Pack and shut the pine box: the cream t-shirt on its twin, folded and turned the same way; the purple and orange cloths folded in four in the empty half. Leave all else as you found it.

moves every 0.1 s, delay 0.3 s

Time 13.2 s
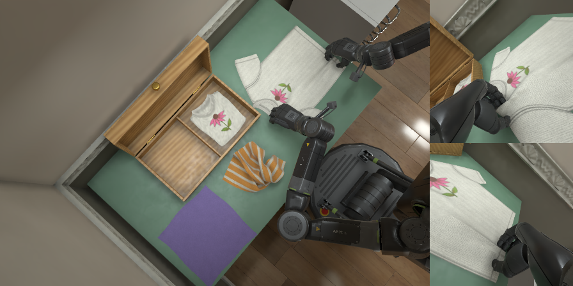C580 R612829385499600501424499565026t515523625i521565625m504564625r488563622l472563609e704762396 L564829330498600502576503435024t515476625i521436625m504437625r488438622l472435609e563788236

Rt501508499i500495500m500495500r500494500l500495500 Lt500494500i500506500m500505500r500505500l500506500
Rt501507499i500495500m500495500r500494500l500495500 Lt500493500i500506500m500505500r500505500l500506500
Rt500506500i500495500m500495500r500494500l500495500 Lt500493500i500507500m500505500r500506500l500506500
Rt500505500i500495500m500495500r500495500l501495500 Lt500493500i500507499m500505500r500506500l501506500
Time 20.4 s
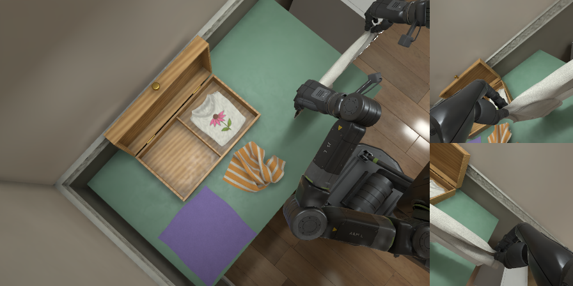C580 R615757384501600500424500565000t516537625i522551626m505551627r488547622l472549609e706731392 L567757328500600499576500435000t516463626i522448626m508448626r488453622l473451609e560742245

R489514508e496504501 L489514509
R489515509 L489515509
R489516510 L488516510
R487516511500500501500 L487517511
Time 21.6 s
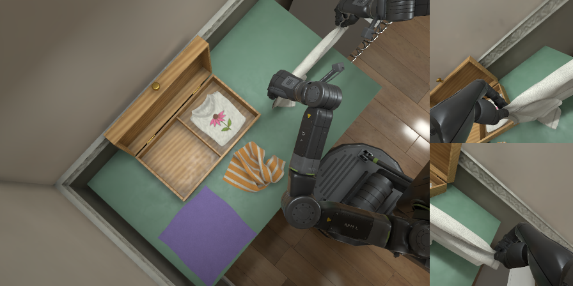C580 R599776398500600500424501565000t516537625i522551626m505551627r488547622l472549609e696739393 L551776342500600499576499435000t516463626i522448626m508448626r488453622l473451609e560752251

R485517513 L485517513
R485517512 L485517513
R486516512 L486517512
R487516512 L486516512
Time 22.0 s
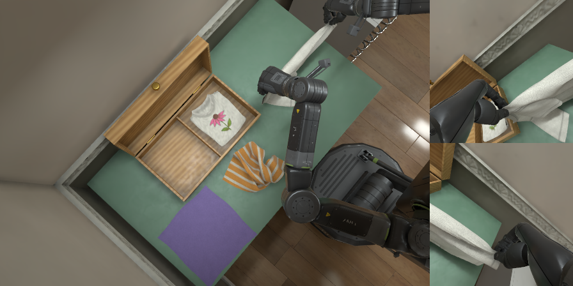C580 R593784403500600499424501565000t516537625i522551626m505551627r488547622l472549609e690743393 L544784347500600499576499435000t516463626i522448626m508448626r488453622l473451609e561755254

R487515512 L487515511
R488514511 L488514511
R488513510 L488513510
R489511509 L489512509
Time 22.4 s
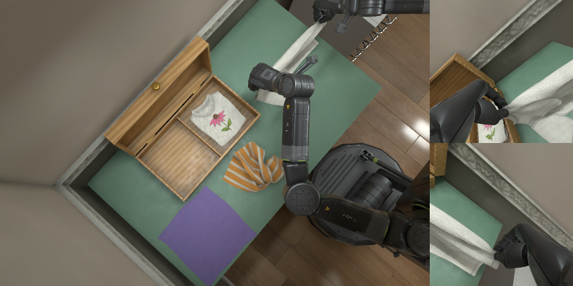C580 R587791409500600499424501565000t516537625i522551626m505551627r488547622l472549609e685747391 L538791353500600499576499435000t516463626i522448626m508448626r488453622l473451609e562759259

R490511508 L490511508
R492509507 L492509507
R493508506 L493508505
R496504503 L496504503
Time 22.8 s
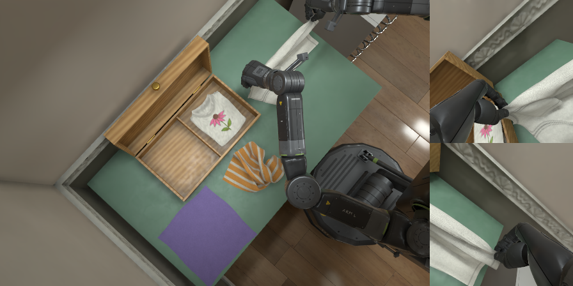C580 R582796413500600499424501565000t516537625i522551626m505551627r488547622l472549609e680750390 L534797357500600499576499435000t516463626i522448626m508448626r488453622l473451609e564761263

hold
hold
hold
hold
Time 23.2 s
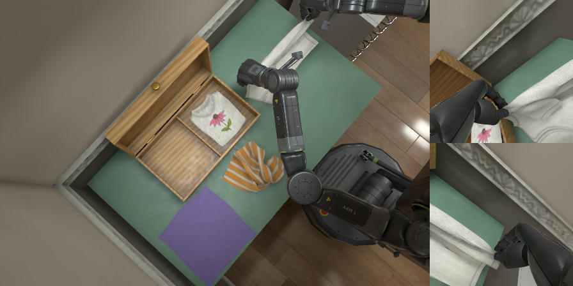C580 R580799415500600499424501565000t516537625i522551626m505551627r488547622l472549609e677751389 L531799359500600499576499435000t516463626i522448626m508448626r488453622l473451609e565762265

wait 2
R501499499
hold
R502498498501500500500 L502498498501500501500
R506497495502500501500 L506497495502500502500
R509495491503500503500 L509495491503500503500e494498487
R512493489503500504500 L513494488503500503500e493499484
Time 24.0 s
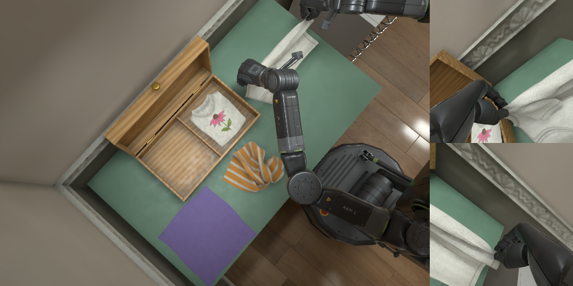C580 R580799414500600500424500565000t516537625i522551626m505551627r488547622l472549609e678751389 L532799358500600500576500435000t516463626i522448626m508448626r488453622l473451609e565762265

R514493487504500504500 L514493487504500504500
R515497486504500505500 L515497487504500504500
R515499486505500506500 L515498486505500505500
R516501486505500506500 L516501485505500506500
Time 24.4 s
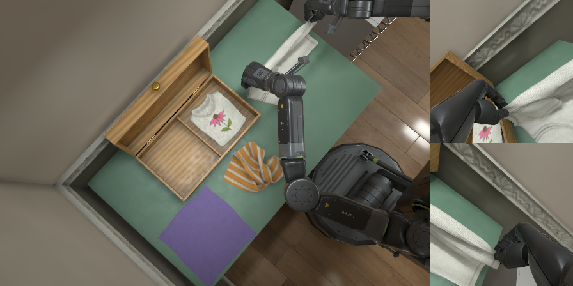C580 R584797411495600505425493565000t516537625i522551626m505551627r488547622l472549609e685750392 L536797355495600504576507435000t516463626i522448626m508448626r488453622l473451609e562762258

R517503485506500506500 L516502485506500507500
R516505485506500507500 L516505485506500507500
R515508486506500507500 L515508486506500507500
R514510488507500507500 L514510487507501508500
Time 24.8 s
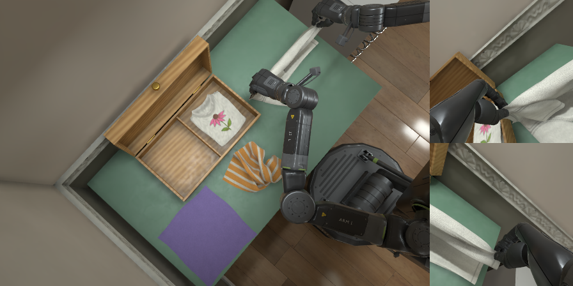C580 R590797406487598512426482564000t516537625i522551626m505551627r488547622l472549609e694751394 L542797350486598512575518436000t516463626i522448626m508448626r488453622l473451609e560765249

R513512489507500507500 L513512489507501508500
R512513489507500508500 L512513489507500507500
R511513489506499508500 L511513490506500507500e501511488
R510513491506499507500 L510514491506500507500e501511490
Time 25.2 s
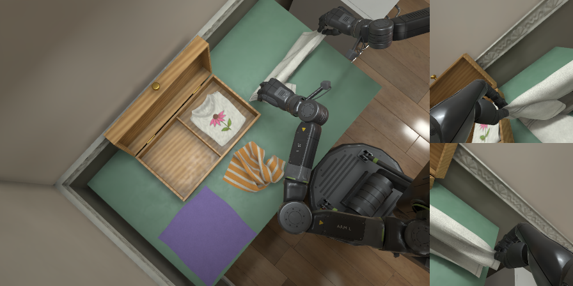C580 R595801402477595521428469562000t516537625i522551626m505551627r488547622l472549609e701755396 L547801345476595521572532438000t516463626i522448626m508448626r488453622l473451609e559770242

R507512491506500506500e503501500 L508513492506500507500
R505511494504500504500e495477500 L507514493505500506500
R502503498502500503500e492471499 L506510495505500505500
L504508496503500503500
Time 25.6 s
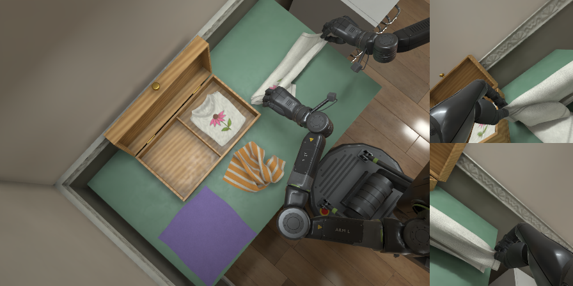C580 R599807398467590528432457559000t516538625i522551626m505551627r488547622l472549609e705760396 L551807342467590529568544441000t516463626i522448626m508448626r488453622l473451609e560775237

hold
L501500499
hold
hold
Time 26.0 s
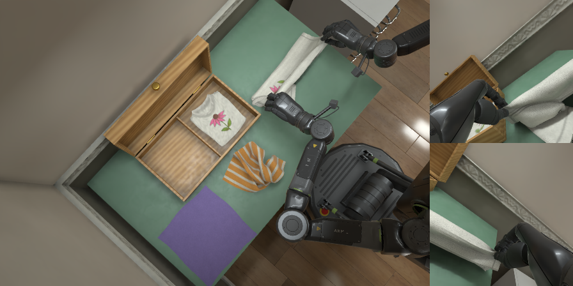C580 R599808398465589530433454558000t516538625i522551626m505551627r488547622l472549609e704753396 L552810341462587533566550443000t516463626i522448626m508448626r488453622l473451609e560778236

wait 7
R500501499500502499500 L500501499502500502500
R500504499500504499500 L500505499503500503500
R500507499499505499500 L499508499503500503500
R500507500499505498500 L499508500503500503500
